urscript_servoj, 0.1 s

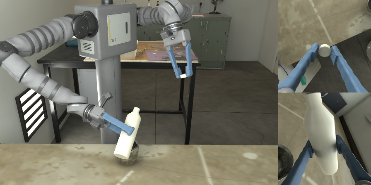R joints 1 85 -45 117 110 37 67, 525 -419 173, 95 17 -25, 31 -49 82, 49. L joints 96 -9 -82 64 -139 105 127, 605 -183 361, 36 -11 -93, -93 3 -37, 28. Camera 1038 -1008 681, -57 72 -40, 78 62 0
servoj([0.0163, 1.4754, -0.7787, 2.0361, 1.9172, 0.6490, 1.1662]) # right
rq_move(155) # right
servoj([1.6770, -0.1621, -1.4298, 1.1185, -2.4321, 1.8304, 2.2184]) # left
rq_move(197) # left

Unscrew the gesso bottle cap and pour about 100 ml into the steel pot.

servoj([-0.0329, 1.4677, -0.8098, 1.9000, 1.7303, 0.6189, 1.2334]) # right
rq_move(166) # right
servoj([1.6769, -0.1609, -1.4295, 1.1187, -2.4322, 1.8302, 2.2184]) # left
rq_move(217) # left
